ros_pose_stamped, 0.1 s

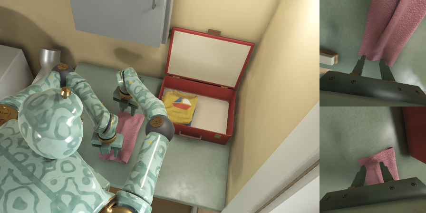R 515 104 43, -3 -2 -100, 27 -96 1, 40. L 321 30 41, -2 -3 -100, 50 -86 1, 40. Base. Camera -27 -379 1114, 50 30 -81, 61 -79 8
right_pose: {position: {x: 0.5153, y: 0.1043, z: 0.0428}, orientation: {x: 0.991, y: 0.135, z: -0.016, w: 0.006}}
right_gripper: {position: 0.0396}
left_pose: {position: {x: 0.3205, y: 0.0296, z: 0.0407}, orientation: {x: 0.965, y: 0.260, z: -0.014, w: 0.009}}
left_gripper: {position: 0.0401}
base: {forward: 0.0000, left: 0.0000, turn_left: 0.000}

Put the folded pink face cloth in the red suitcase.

right_pose: {position: {x: 0.5158, y: 0.0965, z: 0.0522}, orientation: {x: 0.997, y: 0.070, z: -0.029, w: 0.004}}
left_pose: {position: {x: 0.3216, y: 0.0392, z: 0.0482}, orientation: {x: 0.946, y: 0.323, z: -0.028, w: 0.020}}
base: {forward: 0.0000, left: 0.0001, turn_left: 0.000}
